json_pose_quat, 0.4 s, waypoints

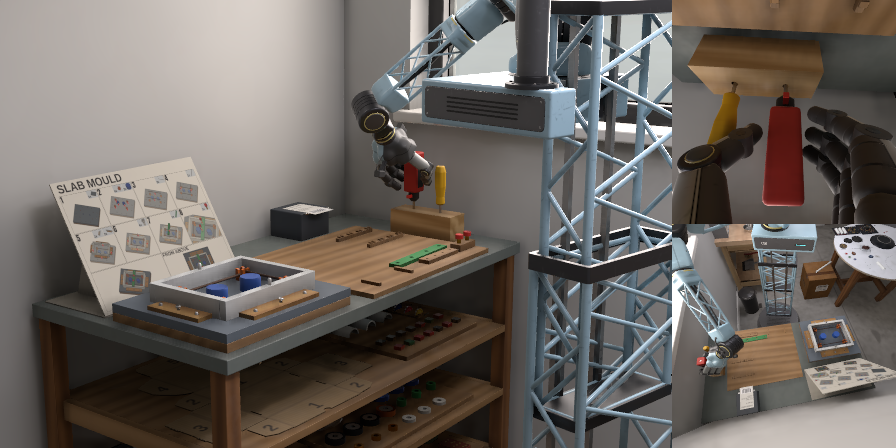R 789 -348 1019, 15 -69 -71, 98 21 1, 57, tips 0 -41 176, 30 39 178, 0 39 178, -30 39 178. Base. Camera -1215 1608 1543, 75 -63 -23, -64 -76 -1
{"arm": {"position": [0.789, -0.348, 1.019], "rotation": [0.300, 0.583, 0.716, -0.239], "gripper": 0.057, "thumb": [0.000, -0.041, 0.176], "index": [0.030, 0.039, 0.178], "middle": [0.000, 0.039, 0.178], "ring": [-0.030, 0.039, 0.178]}, "base": [0.000, 0.000, 0.000]}

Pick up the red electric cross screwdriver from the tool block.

{"arm": {"rotation": [0.301, 0.582, 0.717, -0.237], "gripper": 0.050, "thumb": [0.000, -0.036, 0.176], "index": [0.030, 0.034, 0.178], "middle": [0.000, 0.034, 0.178], "ring": [-0.030, 0.034, 0.178]}, "base": [0.000, 0.000, -0.001]}
